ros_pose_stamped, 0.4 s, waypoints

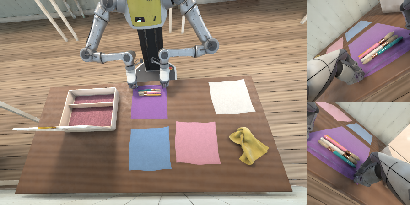R 512 -113 17, 0 0 -100, 100 0 0, 0, tips 17 42 135, 23 54 136, 6 49 134, -11 52 131. L 514 98 17, 0 0 -100, -100 0 0, 0, tips 17 -43 135, 25 -51 135, 6 -53 136, -11 -52 132. Base. Camera 1143 103 999, -44 -7 -89, 1 100 -9
right_pose: {position: {x: 0.5118, y: -0.1126, z: 0.0166}, orientation: {x: 0.707, y: 0.707, z: 0.000, w: 0.001}}
right_gripper: {position: 0.0000}
right_thumb: {thumb_x: 0.0171, thumb_y: 0.0424, thumb_z: 0.1351}
right_index: {index_x: 0.0231, index_y: 0.0541, index_z: 0.1356}
right_middle: {middle_x: 0.0056, middle_y: 0.0489, middle_z: 0.1344}
right_ring: {ring_x: -0.0109, ring_y: 0.0518, ring_z: 0.1315}
left_pose: {position: {x: 0.5139, y: 0.0977, z: 0.0168}, orientation: {x: -0.706, y: 0.708, z: 0.001, w: 0.000}}
left_gripper: {position: 0.0000}
left_thumb: {thumb_x: 0.0173, thumb_y: -0.0430, thumb_z: 0.1346}
left_index: {index_x: 0.0254, index_y: -0.0511, index_z: 0.1347}
left_middle: {middle_x: 0.0065, middle_y: -0.0528, middle_z: 0.1360}
left_ring: {ring_x: -0.0109, ring_y: -0.0518, ring_z: 0.1315}
base: {forward: 0.0000, left: 0.0000, turn_left: 0.000}

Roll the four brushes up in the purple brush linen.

right_pose: {position: {x: 0.5125, y: -0.1127, z: 0.0258}, orientation: {x: 0.707, y: 0.707, z: -0.001, w: 0.001}}
right_gripper: {position: 0.0002}
right_thumb: {thumb_x: 0.0199, thumb_y: 0.0661, thumb_z: 0.1251}
right_index: {index_x: 0.0209, index_y: 0.0393, index_z: 0.1295}
right_middle: {middle_x: 0.0055, middle_y: 0.0444, middle_z: 0.1318}
right_ring: {ring_x: -0.0109, ring_y: 0.0517, ring_z: 0.1315}
left_pose: {position: {x: 0.5135, y: 0.0983, z: 0.0260}, orientation: {x: -0.706, y: 0.708, z: 0.002, w: 0.000}}
left_thumb: {thumb_x: 0.0193, thumb_y: -0.0662, thumb_z: 0.1256}
left_index: {index_x: 0.0212, index_y: -0.0402, index_z: 0.1294}
left_middle: {middle_x: 0.0056, middle_y: -0.0455, middle_z: 0.1322}
left_ring: {ring_x: -0.0110, ring_y: -0.0517, ring_z: 0.1315}
base: {forward: 0.0001, left: 0.0003, turn_left: 0.000}
